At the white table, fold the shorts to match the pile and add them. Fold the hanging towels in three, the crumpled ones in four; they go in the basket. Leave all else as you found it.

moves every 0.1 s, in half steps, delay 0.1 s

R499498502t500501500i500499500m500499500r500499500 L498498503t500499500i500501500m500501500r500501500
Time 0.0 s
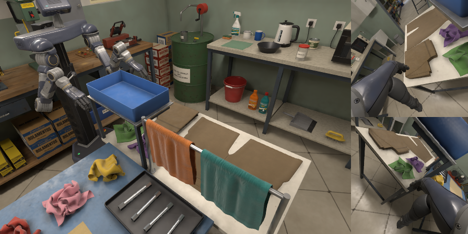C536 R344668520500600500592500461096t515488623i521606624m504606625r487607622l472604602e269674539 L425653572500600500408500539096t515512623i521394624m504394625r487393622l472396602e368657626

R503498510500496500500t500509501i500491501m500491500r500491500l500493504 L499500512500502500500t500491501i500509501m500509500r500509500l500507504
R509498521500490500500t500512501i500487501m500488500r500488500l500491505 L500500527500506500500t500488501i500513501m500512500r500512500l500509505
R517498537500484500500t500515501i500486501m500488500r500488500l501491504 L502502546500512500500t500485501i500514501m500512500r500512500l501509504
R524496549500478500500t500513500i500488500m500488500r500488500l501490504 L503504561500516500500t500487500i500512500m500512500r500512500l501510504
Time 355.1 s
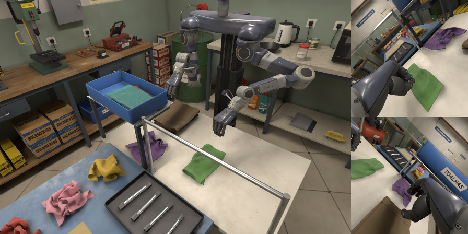C536 R488654512491598481456479413050t515515624i521579626m504579626r487580621l473582609e524667591 L541672451485598491583518553000t514454622i522447626m503451625r488449621l472448609e647617485

L500500500t500501500
Lt500501500
hold
hold
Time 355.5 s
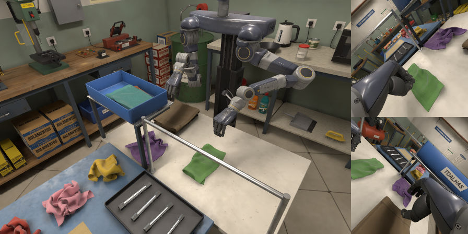C536 R488654512491598481456479413050t515515624i521579626m504579626r487580621l473582609e524667591 L541672450485598491583518553000t514455622i523448626m503450625r488449622l472448609e647617485

L502508501500506497500t500504501i501497501m499495502r499497501l500497501
L501516498501512496500t500518503i501485503m499484503r499487502l498486502
L501524498504518495500t500533502i502471502m498471502r500476501l498476502
L501532498505524494500t500533500i500472500m500475500r500474500l500474500
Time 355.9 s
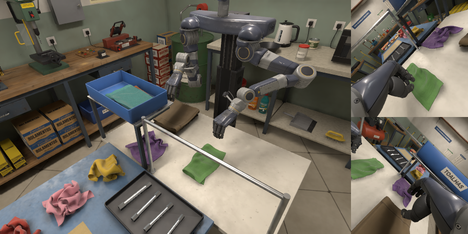C536 R488654512491598481456479413050t515515624i521579626m504579626r487580621l473582609e524667591 L541675450486599492586516548012t513466624i524439628m502439628r487441623l471439611e647614483

L502536497503526492500i499483498m502486498r501483499
L504538495503526492500t501509499i498490497m502490498r501489499l502488498
L504540495503524492500i498494498r500493499
L504540495500522493500m501496499e453460456
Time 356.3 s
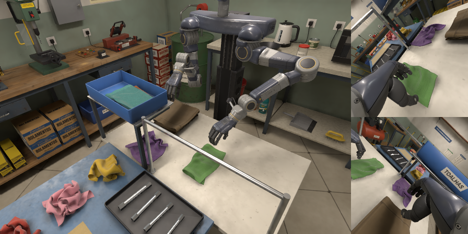C536 R488654512491598481456479413050t515515624i521579626m504579626r487580621l473582609e524667591 L542683449491600497595509531062t514493624i522416627m503416626r488417622l472414610e641600472

L502540497500520493500i499499499l500498499e477508481
L503542500501518496500l500498499e491540496
L503542502502516497500t501499501i500501499l500500499
L502542501501516496500
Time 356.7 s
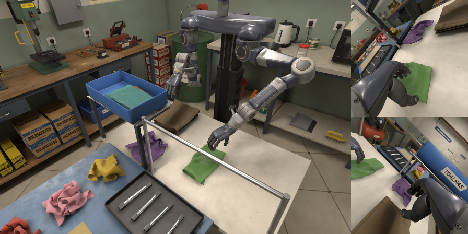C536 R488654512491598481456479413050t515515624i521579626m504579626r487580621l473582609e524667591 L543693448496600499598504517064t514493624i521414626m504414625r487414622l472411609e634599466

L502540501500514497500
L500538503500512497500
L502530501500510497500
L502522501
